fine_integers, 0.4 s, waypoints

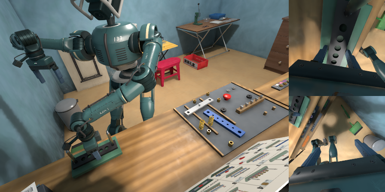R 329 -255 310, 0 0 -100, 0 -100 0, 110. L 524 4 36, 0 1 -100, -79 -62 0, 59. Base. Camera 829 379 623, -76 -24 -60, -21 97 -13
32935,-25470,31002,31414,8,5,11000,52379,443,3639,-28223,13705,102,5872,0,0,0

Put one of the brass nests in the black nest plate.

32934,-25471,30999,31414,7,5,11000,52137,1251,12565,-27910,14408,-251,5872,-16,6,1
